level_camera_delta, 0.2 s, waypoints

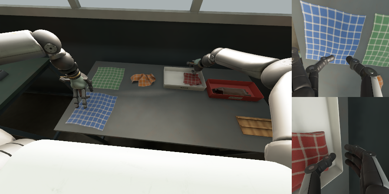R 406 559 670, 6 79 62, 7 -62 78, 22, tips 0 -21 145, 23 19 146, 0 19 147, -23 19 147. L -349 487 356, 0 100 1, 9 -1 100, 30, tips 0 24 145, 23 -102 129, 0 -23 146, -23 -102 129. Base. Head 5 56. Camera 1442, 0 83 55, 100 0 0

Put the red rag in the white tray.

R498486499500500500501t500499500i500500501m500500500r500500500 L500500500500500500501t500500500i500500500m500500500r500500500 B500500500
